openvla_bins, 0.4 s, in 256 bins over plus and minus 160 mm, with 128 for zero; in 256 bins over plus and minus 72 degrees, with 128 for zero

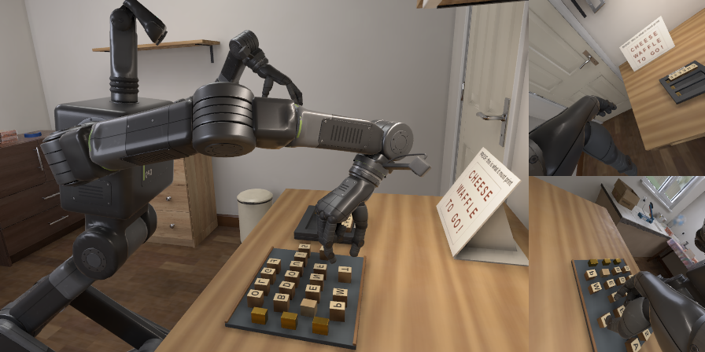R 143 141 674, 6 96 28, -92 16 -37, 18, tips 15 23 124, 15 70 126, 6 43 74, -10 40 66, -21 39 59. L 48 -214 1161, 5 96 28, -99 1 14, 96, tips 15 12 123, 21 -106 124, 4 -106 125, -13 -107 122, -28 -104 102. Base. Camera 406, -5 -96 -28

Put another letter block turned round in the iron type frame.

120 149 101 131 178 142 48 128 128 128 128 128 128 128 128 128 128 128 128 128 128 128 128 128 128 128 128 128 255 128 128 128 128 128 128 128 128 128 128 128 128 128 128 128 128 128 128
